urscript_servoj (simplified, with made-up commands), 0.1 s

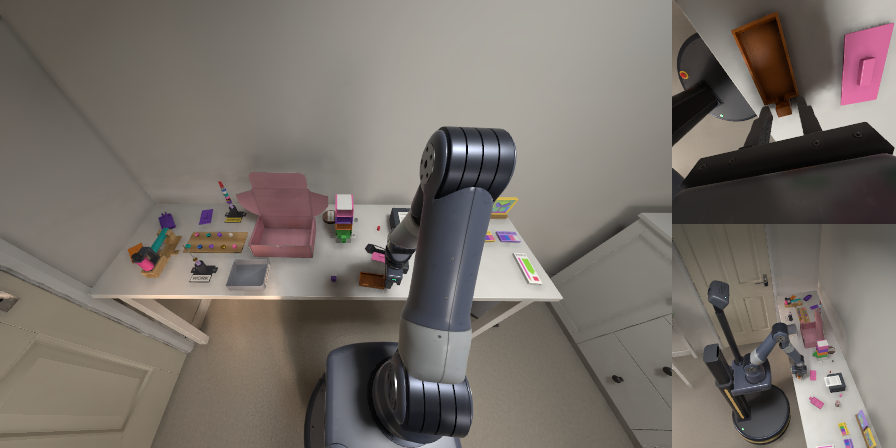R joints 5 42 113 -1 24 -85, 393 -30 31, 0 0 -100, 99 -16 0, 37. Torso joints 528. Base. Head 0 49. Camera 19 153 751, 66 0 -75, 0 -100 0
servoj([0.0891, 0.7375, 1.9806, -0.0093, 0.4208, -1.4899])
rq_move(168)
set_torso([0.528])
set_base([0.000, 0.000, 0.0000])
set_head([0.0010, 0.8490])

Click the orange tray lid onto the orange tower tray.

servoj([0.0887, 0.7341, 1.9818, -0.0090, 0.4228, -1.4896])
rq_move(160)
set_base([0.000, 0.000, 0.0001])
set_head([0.0040, 0.8498])
